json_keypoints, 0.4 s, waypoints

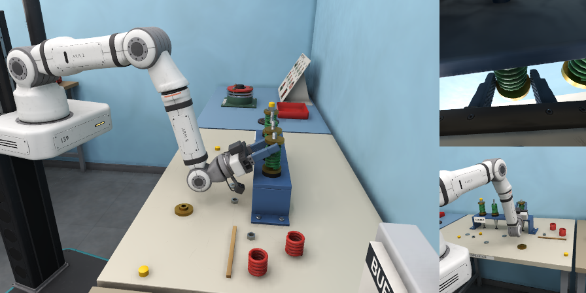R 784 70 189, 84 27 47, -30 95 0, 51. Base. Camera 928 -724 507, -32 87 -38, 94 35 1
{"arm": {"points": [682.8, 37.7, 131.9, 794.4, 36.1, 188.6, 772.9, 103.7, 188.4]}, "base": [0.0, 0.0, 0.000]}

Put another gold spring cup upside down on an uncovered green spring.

{"arm": {"points": [683.1, 37.6, 123.2, 796.7, 29.4, 179.8, 771.0, 110.3, 179.5]}, "base": [-0.3, 0.0, 0.000]}
